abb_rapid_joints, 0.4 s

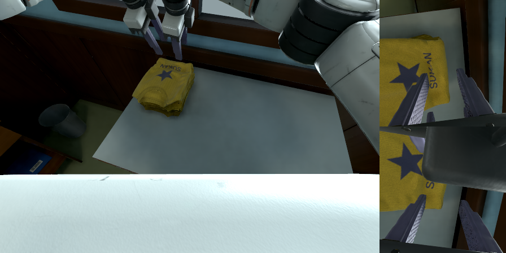R joints 96 -7 -91 43 77 -80 -22, 658 31 947, 38 -2 -92, 88 -28 37, 57. L joints 100 19 -101 56 101 -67 -73, 683 110 947, 32 -21 -92, 88 -28 37, 48. Torso joints 310. Base. Head 0 60. Camera 136 0 1262, 50 0 -87, 0 -100 0
T_ROB_R: MoveAbsJ [96.0,-7.0,-90.7,43.4,77.0,-79.8,-21.8], vmax, fine, tool0;
T_ROB_R: g_MoveTo 57.5;
T_ROB_L: MoveAbsJ [100.3,19.0,-100.7,55.7,100.9,-66.9,-72.9], vmax, fine, tool0;
T_ROB_L: g_MoveTo 48.3;
Set_torso [310.5];
Set_base [0.0,0.0,0.0];
Set_head [-0.1,60.1];

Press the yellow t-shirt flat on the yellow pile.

T_ROB_R: MoveAbsJ [93.7,-4.2,-92.9,46.6,76.3,-76.9,-20.5], vmax, fine, tool0;
T_ROB_R: g_MoveTo 9.0;
T_ROB_L: MoveAbsJ [97.1,18.0,-100.7,52.8,100.0,-64.8,-74.5], vmax, fine, tool0;
T_ROB_L: g_MoveTo 9.3;
Set_base [0.0,-0.1,0.0];
